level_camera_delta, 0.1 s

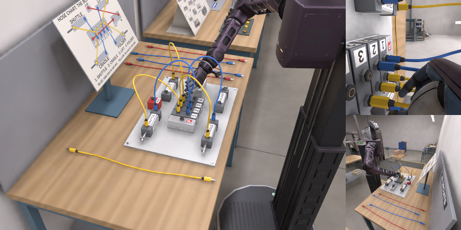R 54 867 1207, -73 68 -5, -5 -13 -99, 12, tips 13 22 105, 13 57 105, 5 36 63, -8 34 55, -18 33 51. Base. Camera 1839, 0 64 77, 100 1 0

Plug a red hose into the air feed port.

R502478508499500500500t500500500i500500500m500500500r500500500l500500500
